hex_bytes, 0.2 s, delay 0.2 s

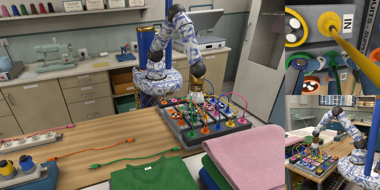R 230 546 714, -6 98 -19, -27 -20 -94, 9, tips 0 -12 143, 11 6 142, -10 6 142. Base. Camera 612, -3 48 88, 100 7 0

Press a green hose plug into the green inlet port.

800800800800800800FFF8006EF8BD9368AF9236CC8B592A800800800
